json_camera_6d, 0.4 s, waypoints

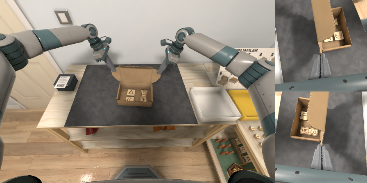R 143 -129 774, -33 55 77, 8 -79 60, 2. L -158 -147 786, 35 60 72, -10 79 -60, 2. Base. Head -1 52. Camera 717, 0 -62 -79
{"right": {"position": [0.143, -0.129, 0.774], "rotation": [-0.939, -0.261, -0.224, 0.076, -0.794, 0.604], "gripper": 0.002}, "left": {"position": [-0.158, -0.147, 0.786], "rotation": [0.932, -0.137, -0.335, -0.100, 0.792, -0.603], "gripper": 0.002}, "base": [0.000, 0.000, 0.000], "head": [-0.020, 0.902]}

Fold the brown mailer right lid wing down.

{"right": {"position": [0.137, -0.119, 0.765], "rotation": [-0.859, -0.511, -0.040, 0.409, -0.730, 0.548], "gripper": 0.000}, "left": {"position": [-0.158, -0.132, 0.776], "rotation": [0.908, -0.397, -0.132, 0.251, 0.770, -0.587], "gripper": 0.000}, "base": [0.000, 0.000, 0.000], "head": [-0.020, 0.901]}
